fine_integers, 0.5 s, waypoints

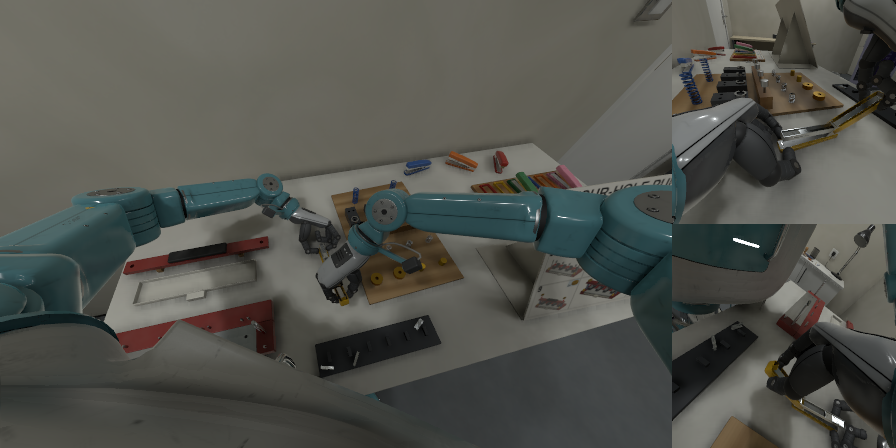R 309 69 58, -15 -12 -98, -60 80 -1, 7, tips 17 27 124, 19 54 125, 7 44 64. L 425 154 -2, -57 -42 -71, -59 81 0, 9, tips 19 -30 107, 18 -62 108, 7 -45 62. Base. Camera 153 24 534, 56 20 -80, 33 -94 0
30921,6939,5848,9366,-28038,1014,662,1673,2713,12406,1950,5358,12526,654,4391,6402,42544,15436,-244,7358,-22605,3109,897,1866,-2979,10658,1845,-6236,10771,667,-4517,6246,0,0,0

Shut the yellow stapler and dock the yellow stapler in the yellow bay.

34441,9392,9456,10024,-28720,582,0,1671,4386,11930,1944,3643,11735,654,4491,6269,42533,15494,-433,7364,-22594,3071,0,1823,-3668,10238,1981,-5250,10353,669,-4519,6236,-6,2,-1
